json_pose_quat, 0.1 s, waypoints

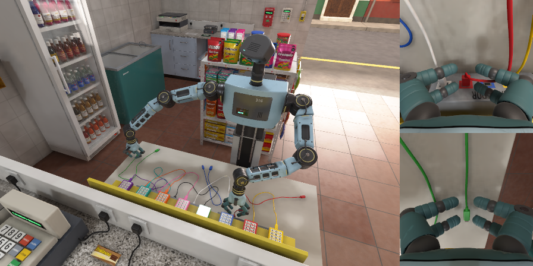R 306 -687 11, 0 0 -100, 2 -100 0, 21, tips 19 -19 109, 19 18 109, -19 18 109, -19 -18 109. L 501 40 34, 25 3 -97, 0 100 3, 25, tips 19 21 110, 19 -21 109, -19 -21 109, -19 21 109. Base. Camera 1133 87 1013, -75 -28 -61, -35 94 0
{"right": {"position": [0.306, -0.687, 0.011], "rotation": [0.000, -1.000, -0.009, 0.001], "gripper": 0.021, "thumb": [0.019, -0.019, 0.109], "index": [0.019, 0.018, 0.109], "middle": [-0.019, 0.018, 0.109], "ring": [-0.019, -0.018, 0.109]}, "left": {"position": [0.501, 0.040, 0.034], "rotation": [0.128, 0.000, 0.992, 0.015], "gripper": 0.025, "thumb": [0.019, 0.021, 0.110], "index": [0.019, -0.021, 0.109], "middle": [-0.019, -0.021, 0.109], "ring": [-0.019, 0.021, 0.109]}, "base": [0.000, 0.000, 0.000]}

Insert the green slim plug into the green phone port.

{"right": {"position": [0.308, -0.688, -0.008], "rotation": [0.001, -1.000, -0.001, 0.001]}, "left": {"position": [0.471, 0.053, 0.093], "rotation": [0.125, -0.001, 0.992, 0.016], "gripper": 0.027, "index": [0.019, -0.022, 0.110], "middle": [-0.019, -0.022, 0.109], "ring": [-0.019, 0.022, 0.109]}}
